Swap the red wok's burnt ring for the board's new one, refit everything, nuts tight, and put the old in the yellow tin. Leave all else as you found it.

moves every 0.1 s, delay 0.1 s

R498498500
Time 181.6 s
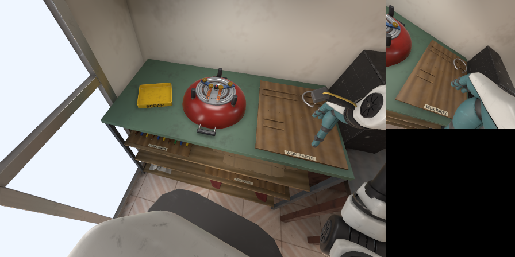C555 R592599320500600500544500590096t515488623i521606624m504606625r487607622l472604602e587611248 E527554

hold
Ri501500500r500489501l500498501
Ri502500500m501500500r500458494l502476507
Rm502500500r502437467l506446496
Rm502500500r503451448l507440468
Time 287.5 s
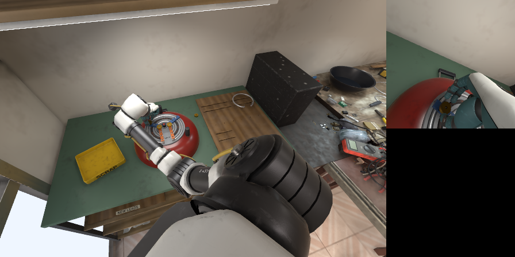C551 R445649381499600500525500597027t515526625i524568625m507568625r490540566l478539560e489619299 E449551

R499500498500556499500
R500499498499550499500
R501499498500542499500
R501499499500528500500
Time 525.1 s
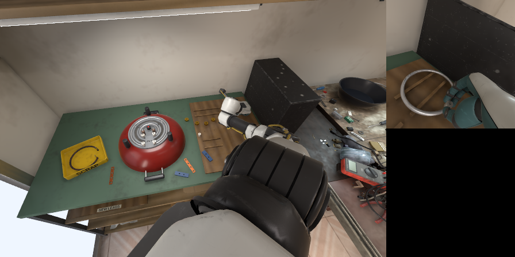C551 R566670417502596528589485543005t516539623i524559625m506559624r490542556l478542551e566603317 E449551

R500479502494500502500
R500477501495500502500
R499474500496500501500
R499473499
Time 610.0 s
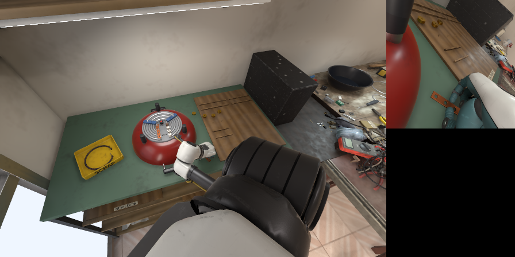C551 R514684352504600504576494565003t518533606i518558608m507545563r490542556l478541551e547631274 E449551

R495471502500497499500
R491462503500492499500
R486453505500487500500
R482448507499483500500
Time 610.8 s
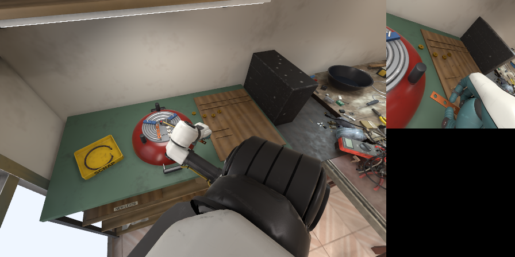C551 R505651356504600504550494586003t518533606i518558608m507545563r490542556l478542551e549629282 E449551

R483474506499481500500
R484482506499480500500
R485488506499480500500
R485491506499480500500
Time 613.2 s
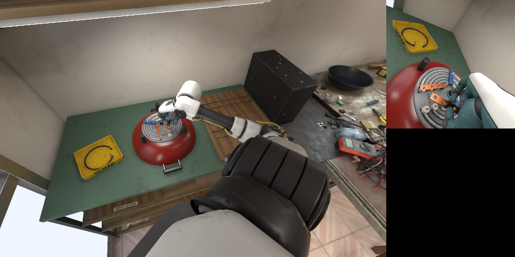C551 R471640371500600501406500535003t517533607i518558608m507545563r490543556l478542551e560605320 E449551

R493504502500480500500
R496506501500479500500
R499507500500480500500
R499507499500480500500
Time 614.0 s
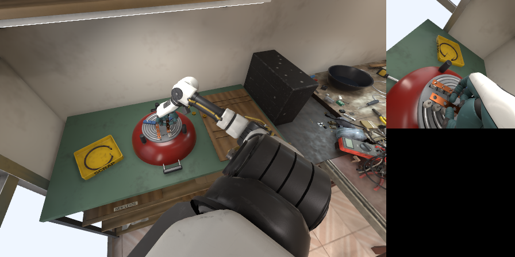C551 R469646371500600500402500479003t517533607i518558608m507545563r490543556l478542551e549607324 E449551

R500503499500488501500
hold
hold
hold
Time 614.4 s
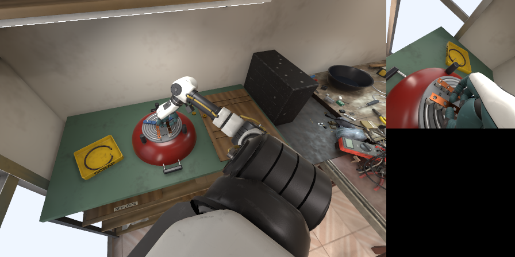C551 R469648371499600500405499469003t517533607i518558608m507545563r490543556l478542551e546607325 E449551

hold
hold
R500499498
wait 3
R499501500495501498500
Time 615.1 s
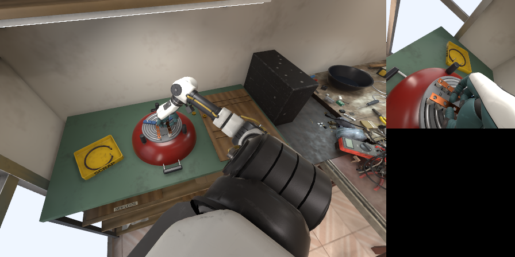C551 R469648371499600500405499469003t517533607i518558608m507545563r490543556l478542551e547607324 E449551

R497504500490502496500
R497506500491502497500
R498506499
R500505499
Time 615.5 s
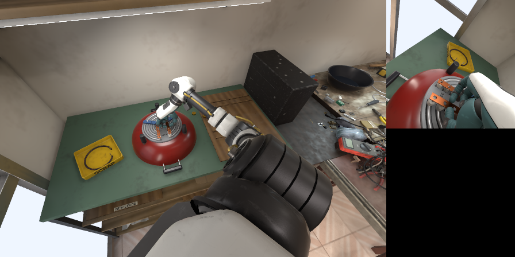C551 R469650371503599490404499471003t517533607i518558608m507545563r490543556l478542551e541609325 E449551

R500504498
R500502498
hold
R500499499
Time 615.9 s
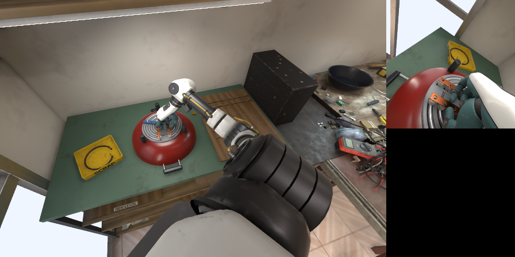C551 R469652371502599490404499471003t517533607i518558608m507545563r490543556l478542551e540610324 E449551

hold
hold
R500501499
R500503499
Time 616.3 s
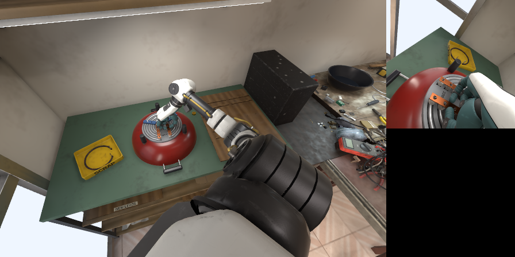C551 R469652371502599490404499471003t517533607i518558608m507545563r490543556l478542551e540610324 E449551

hold
hold
hold
Rt500504497i501495497
Rt500501499i500498499
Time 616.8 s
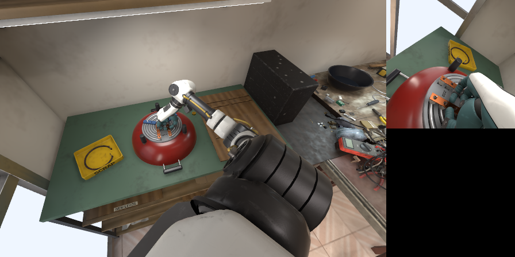C551 R469653371502599490404499471003t517533607i518558608m507545563r490543556l478542551e540610324 E449551

Rt500499500i500501500
Rt500496501i500503500
Rt500494502i499506500
Rt500494501i499509500m500499505r500498504l500499504
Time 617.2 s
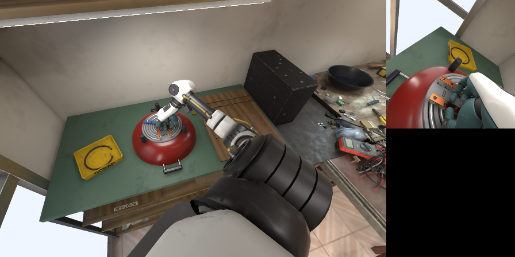C551 R469653371502599490404499471007t517531607i518560608m507545563r490543556l478542551e540610324 E449551

Rt500497499m500499506r500499504l500499503
Rm500500506r500498507l501498506
Ri500501499m500500506l500500503
R500495499m500499505r500499505l500500503
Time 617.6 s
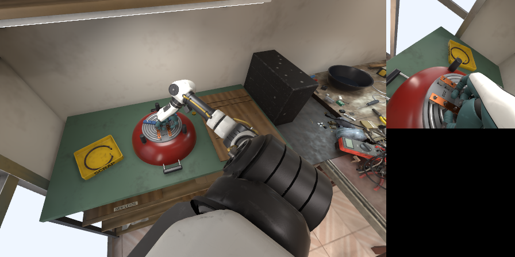C551 R469653371502599490404499471014t517527607i517568608m507544569r490541562l478540556e540610324 E449551

R500489498r500500502
R499481498r500500502
R499475498l501500501
R500473499m499500501
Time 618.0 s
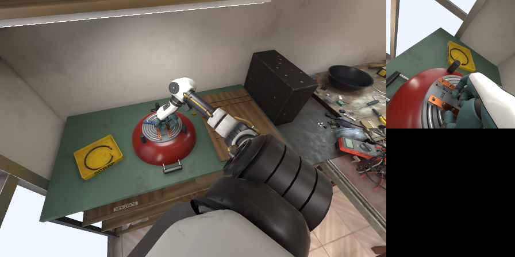C551 R469649371502599490404499471014t517527606i517568607m507543573r490540566l478540558e542608326 E449551

R500476499
R500484499l500499501
R499492499
hold
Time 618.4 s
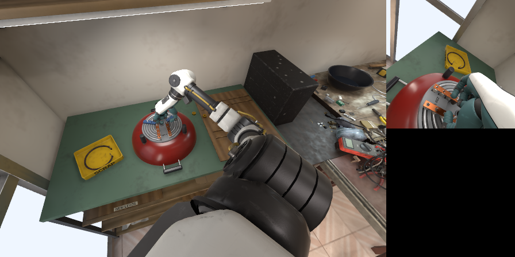C551 R469641371503599490404500471014t517527606i517568607m506543574r490540566l479540559e543605328 E449551

hold
hold
Rt500499501i500501502
Rt501494509i499508511m500501512
Rt502480517i500521517m499510532
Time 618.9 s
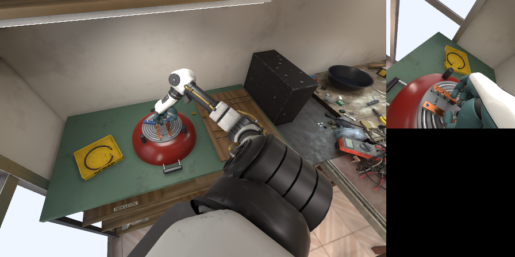C551 R469641371502599490404499471017t517525610i517571612m506543578r490540566l478539559e543605328 E449551

Rt500469515i504530513m499539546
Rt498470506i507526504m501559535
Rt497483500m502549516
Rt498492499i503506499m502527502
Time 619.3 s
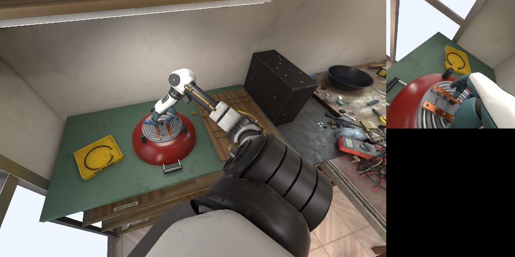C551 R469641371502599490404499471095t516491624i522604624m506598626r490540566l478539559e543605328 E449551

Ri501502500
hold
R502497501500502499500t500513501i500488501m500489499
R506495505500507499500t500515501
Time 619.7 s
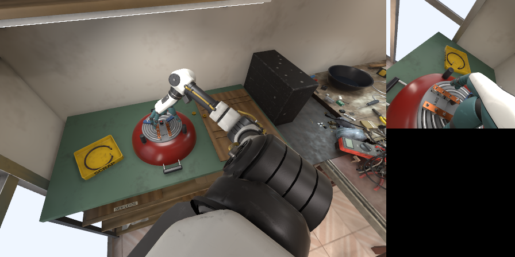C551 R469641371503599490404500472096t515490623i523602625m507603625r490540566l478539559e543605328 E449551

R513495511501512499500t500513501i500488500m500488500
R519496516501517499500i500488500m500487501
R523498520501520498500i500487500m500488500
R523498521502520498500t500502498i500488500m500488500
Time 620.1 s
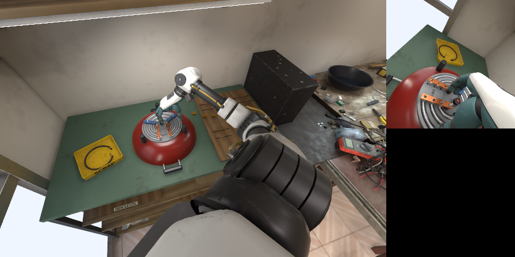C551 R476640378503599490400502494065t515504625i523584625m507585626r490540566l478539559e553599329 E449551

R523498521502520498500t500509500i500488500m500488500
R523498521502520499500t500511500i500490500m500488500
R523499522502521499500t500511500i500495500m500495500
R523499521501520498500t500510500i500497500m500496500
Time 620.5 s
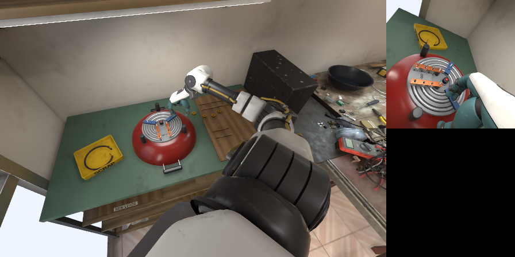C551 R485640387502600492403504522042t515515625i523572625m507572625r490540566l478539559e564589330 E449551

R523498521501520498500t500501500i500498500
R523498522502520498500t500504499i500496499m500495499r500500498l501500499
R522499521502520499500t500501500i500499500m500499500r500501500l501500500
R522501520502521499500t500506499i500498500m500498499r500500499
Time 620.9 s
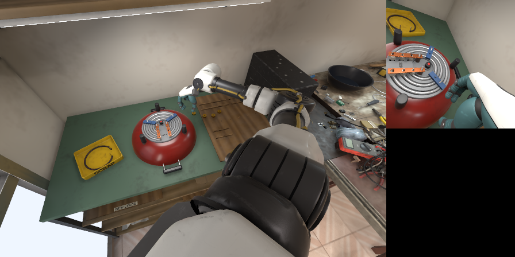C551 R494640396502600493413505549033t515520624i523569625m507569625r490540565l479539559e570579331 E449551

R521504520501521499500t500503500i500502500m500502500r500500501l500500501
R519507519501520499500
R518511518501520499500
R516515517502520498500
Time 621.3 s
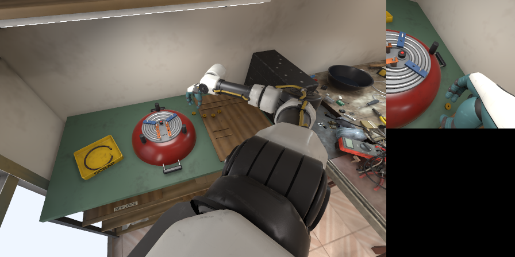C551 R503643405501600493430505572032t515523624i523570625m507570625r490540566l479539560e571580330 E449551

R514518517502521498500
R513521516502521499500
R512523515501520499500
R512524515501520499500
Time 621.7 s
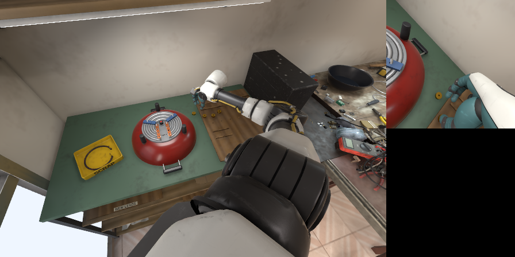C551 R509652412501600495454505589032t515523624i523570625m507570625r490540566l479539560e565594326 E449551

R513522514502520499500
R515520513502520499500
R518517512502520499500
R520514512501521499500
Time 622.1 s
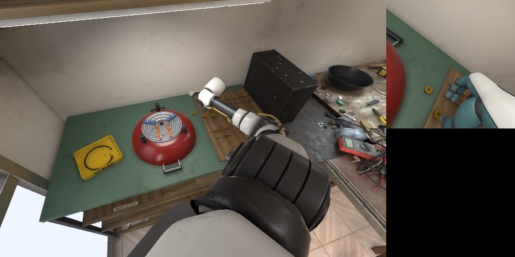C551 R515661418500600496481504598032t515523624i523570625m507570625r490540566l479539560e556603324 E449551

R524511510501521499500
R526507509501520499500
R529505508502520499500
R530503508502520499500
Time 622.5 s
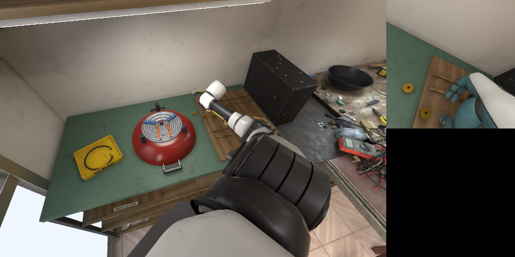C551 R525665423500600498510502599032t515523624i523571625m507570625r490540566l479539560e553605324 E449551

R531503507501521500500
R530503507501520500500
R525505506501519500500
R516509503501517499500
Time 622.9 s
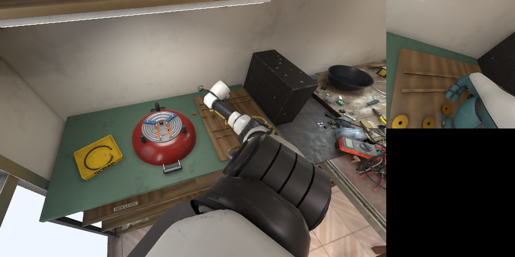C551 R537667426499600499537501593032t515523624i523571625m507570625r490540566l479539560e549605326 E449551

R508509501501512499500
hold
hold
R500498498500500500500
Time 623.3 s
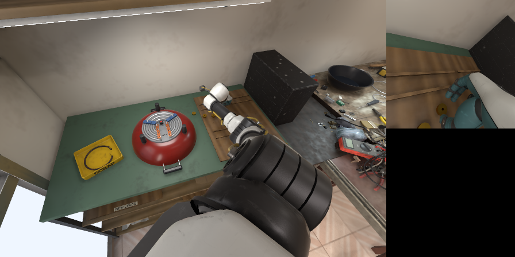C551 R540670427500600500547500588032t515523624i523571625m507570625r490540566l479539560e545606326 E449551

R500498498
R500499498
R500504498
R500510498
R500513498
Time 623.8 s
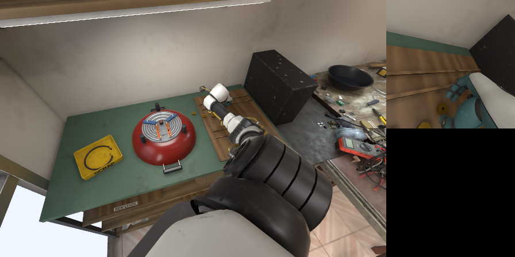C551 R540673427500600499547501588032t515523624i523571625m507570625r490540566l479539560e543606326 E449551

R500513498
R499507498501500500500
hold
hold
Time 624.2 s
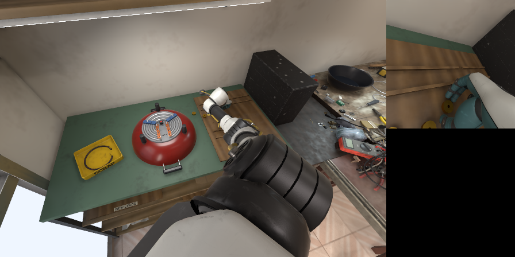C551 R540677427500600500547500588032t515523624i523571625m507570625r490540566l479539560e540607326 E449551

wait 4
R500497498
hold
hold
hold
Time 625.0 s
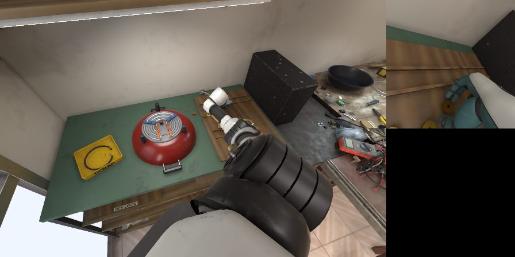C551 R540677427500600500547500588032t515523624i523571625m507570625r490540566l479539560e540607326 E449551

Rt500511500i500490500m500489500
hold
Rt500501500i500501500m500499500
Rt500505499i500501500m499500499r500500499l500500499
Rt501510497i500498499m499497498r500500497l500500497
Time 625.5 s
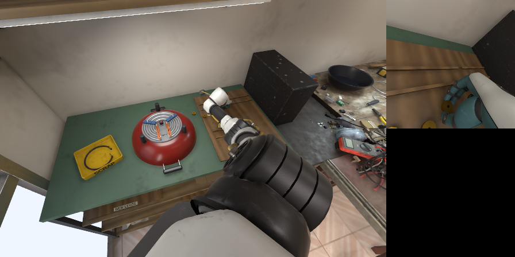C551 R540677427500600500547500588022t515528625i523566625m507565625r490540566l479539560e540607326 E449551

Rt501511497i499494499m500494498l501500497
Rt500509497i499494499m500493498r500500497l501501497
Rr500500497l501501497
Rr500500497
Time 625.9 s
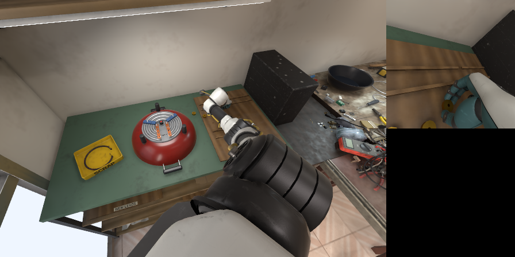C551 R540677427500600500547500588017t516531624i523564625m506564625r490540563l479540556e540607326 E449551

Ri500496499r500500497l500500498
Rt500510498m500495498r500500497l500500498
hold
Rr500501498l500501498
